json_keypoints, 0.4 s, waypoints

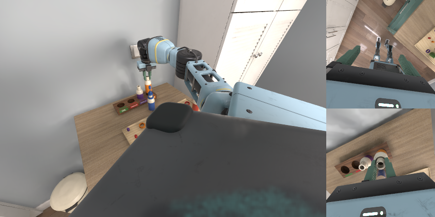R 547 -648 1056, 14 -10 -99, -56 -83 1, 23. L 341 132 1274, 0 0 -100, 0 -100 0, 110. Base. Head -60 42. Camera 90 -72 1422, 37 -64 -67, -87 -50 0
{"right": {"points": [530.7, -635.7, 1173.9, 559.4, -630.1, 1055.5, 534.9, -666.0, 1055.8]}, "left": {"points": [340.7, 131.8, 1394.1, 340.8, 66.8, 1274.1, 340.6, 196.8, 1274.1]}, "base": [0.0, 0.0, 0.000], "head": [-1.049, 0.732]}

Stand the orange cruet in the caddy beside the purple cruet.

{"right": {"points": [529.6, -635.4, 1144.8, 551.6, -639.5, 1026.5, 540.3, -656.0, 1026.6]}, "left": {"points": [340.7, 131.8, 1394.0, 340.7, 66.8, 1274.0, 340.5, 196.8, 1274.0]}, "base": [-0.1, -0.2, 0.000]}
